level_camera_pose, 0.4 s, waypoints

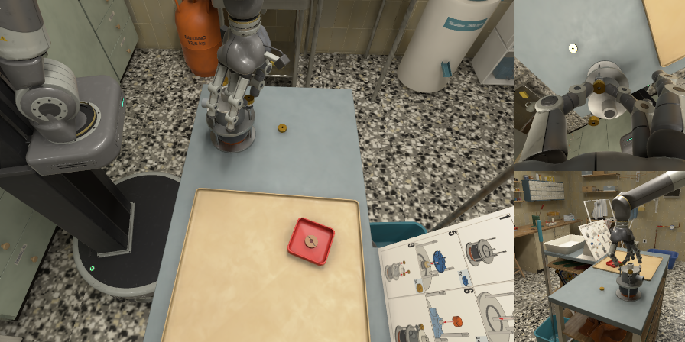R -31 531 549, 0 100 0, -65 0 -76, 20, tips 0 -23 176, 30 98 175, 0 20 178, -30 96 176. Camera 1563, -2 85 53, 100 2 0
R492633387500600500435500424020t500500500i500500500m500500500r500500500

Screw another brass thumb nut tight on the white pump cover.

R492633387500600500435500424031t500494500i500502500m500507500r500505498
